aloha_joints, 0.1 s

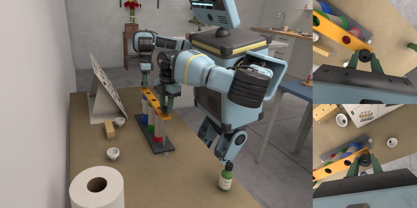R joints 111 33 -88 112 -81 94 90, 400 -111 1102, 0 0 -100, -19 -98 0, 33. L joints 116 46 -93 117 101 -92 -87, 396 192 1103, 0 0 -100, -37 93 0, 33. Torso joints 497. Base. Camera 705 910 1513, -31 -84 -45, -94 33 4
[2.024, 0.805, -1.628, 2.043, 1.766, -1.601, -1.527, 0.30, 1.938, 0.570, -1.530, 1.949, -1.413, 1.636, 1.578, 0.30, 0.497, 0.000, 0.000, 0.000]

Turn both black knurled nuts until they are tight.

[1.999, 0.807, -1.607, 2.037, 1.763, -1.612, -2.003, 0.22, 1.948, 0.568, -1.554, 1.946, -1.406, 1.619, 2.045, 0.21, 0.499, 0.000, 0.000, 0.000]
